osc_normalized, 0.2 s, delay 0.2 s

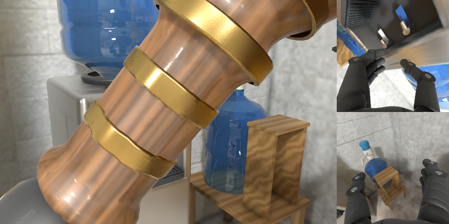R 747 -191 1093, 96 0 -27, -3 -99 -12, 126, tips 0 -75 145, 23 74 147, 0 74 147, -23 74 147. L 595 468 891, 99 6 -14, 4 78 63, 35, tips 0 27 144, 23 -26 146, 0 -26 146, -23 -26 146. Camera -162 363 1160, 96 2 -27, 3 -100 0

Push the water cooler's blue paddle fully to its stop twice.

[0.000, 0.000, 0.000, 0.000, 0.000, 0.000, -1.00, 0.000, 0.000, 0.000, 0.000, 0.000, 0.000, 0.000, 0.000, 0.000, 0.000, 0.000, 0.000, 0.049, 0.008, -0.007, -0.261, -0.080, 0.320, 0.42, 0.000, 0.000, 0.000, 0.000, 0.000, 0.000, 0.000, 0.000, 0.000, 0.000, 0.000, 0.000]
